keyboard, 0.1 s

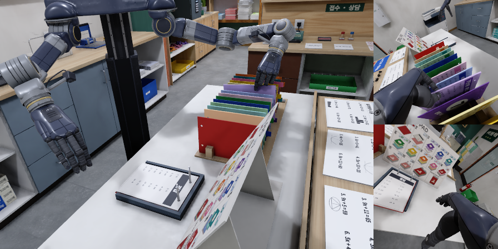R -312 374 547, 0 100 0, 77 0 -64, 96, tips 15 -12 123, 21 106 124, 4 106 125, -13 107 122, -28 104 102. L 255 391 983, -24 96 11, 42 0 91, 0, tips 15 -41 124, 16 -53 125, 7 -44 69, -10 -40 61, -21 -40 55. Base. Camera 562, -3 48 87, 100 6 0

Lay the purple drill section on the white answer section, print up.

L> r24 middle 0 0 -1 ring 0 0 -2 little 0 0 -1
